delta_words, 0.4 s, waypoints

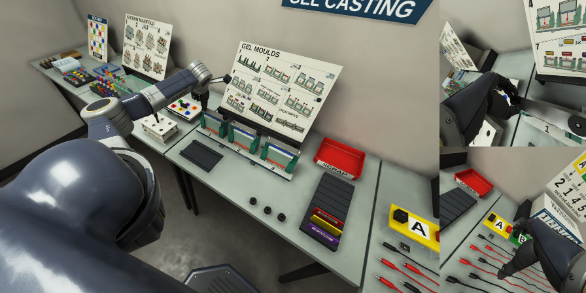R 539 412 39, 0 100 0, 60 0 80, 96, tips 15 -12 123, 21 106 124, 4 106 125, -13 107 122, -28 104 102. L -71 483 672, 0 100 1, 15 1 -99, 20, tips 15 -28 125, 24 -62 126, 7 -64 126, -10 -41 66, -22 -40 60. Base. Head 37 49. Camera 616, 0 75 66, 100 0 0

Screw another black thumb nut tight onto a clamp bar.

R right 0 tipaway 0 L down 1 cw 5 close 18t502476492i498510497m499510496r500500498l501500498 B500500500
